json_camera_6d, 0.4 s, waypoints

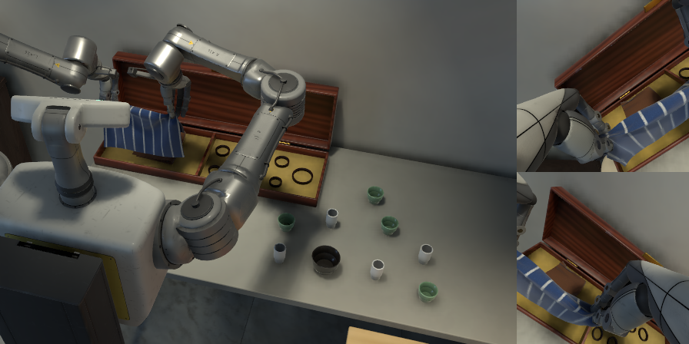R -238 -168 1747, -6 81 58, 23 -55 80, 0, tips 17 43 134, 26 53 135, 7 54 135, -11 52 132. L -427 -193 1790, -6 82 58, -23 55 -80, 0, tips 17 -43 134, 26 -56 136, 4 -51 135, -11 -51 131. Base. Camera 1382, 2 -70 -72
{"right": {"position": [-0.238, -0.168, 1.747], "rotation": [-0.972, -0.178, 0.155, 0.229, -0.553, 0.801], "gripper": 0.000, "thumb": [0.017, 0.043, 0.134], "index": [0.026, 0.053, 0.135], "middle": [0.007, 0.054, 0.135], "ring": [-0.011, 0.052, 0.132]}, "left": {"position": [-0.427, -0.193, 1.790], "rotation": [0.971, 0.179, -0.157, -0.231, 0.550, -0.803], "gripper": 0.000, "thumb": [0.017, -0.043, 0.134], "index": [0.026, -0.056, 0.136], "middle": [0.004, -0.051, 0.135], "ring": [-0.011, -0.051, 0.131]}, "base": [0.000, 0.000, 0.000]}

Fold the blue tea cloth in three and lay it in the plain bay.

{"right": {"position": [-0.228, -0.190, 1.774], "rotation": [-0.971, -0.181, 0.155, 0.234, -0.590, 0.773], "gripper": 0.000, "thumb": [0.022, 0.078, 0.115], "index": [0.018, 0.031, 0.124], "middle": [0.005, 0.044, 0.129], "ring": [-0.011, 0.052, 0.132]}, "left": {"position": [-0.418, -0.214, 1.820], "rotation": [0.971, 0.181, -0.158, -0.236, 0.588, -0.774], "gripper": 0.000, "thumb": [0.022, -0.080, 0.115], "index": [0.019, -0.032, 0.125], "middle": [0.006, -0.040, 0.129], "ring": [-0.011, -0.052, 0.131]}, "base": [0.000, 0.000, 0.000]}
